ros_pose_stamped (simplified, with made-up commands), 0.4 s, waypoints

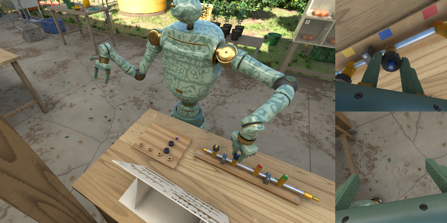R 409 -501 143, 48 0 -88, 0 -100 0, 110. L 411 501 101, 0 0 -100, 54 84 0, 31. Base. Camera 967 521 791, -59 -45 -67, -60 80 0
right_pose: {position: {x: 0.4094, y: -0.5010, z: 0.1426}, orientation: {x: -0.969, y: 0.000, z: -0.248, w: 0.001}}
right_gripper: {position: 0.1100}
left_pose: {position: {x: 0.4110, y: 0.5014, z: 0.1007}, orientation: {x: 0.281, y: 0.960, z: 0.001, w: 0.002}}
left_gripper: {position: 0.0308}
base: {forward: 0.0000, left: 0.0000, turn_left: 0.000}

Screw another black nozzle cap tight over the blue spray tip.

right_pose: {position: {x: 0.4092, y: -0.5014, z: 0.1424}, orientation: {x: -0.969, y: 0.001, z: -0.248, w: 0.002}}
left_pose: {position: {x: 0.4102, y: 0.5006, z: 0.1013}, orientation: {x: 0.282, y: 0.960, z: 0.001, w: 0.002}}
left_gripper: {position: 0.0430}
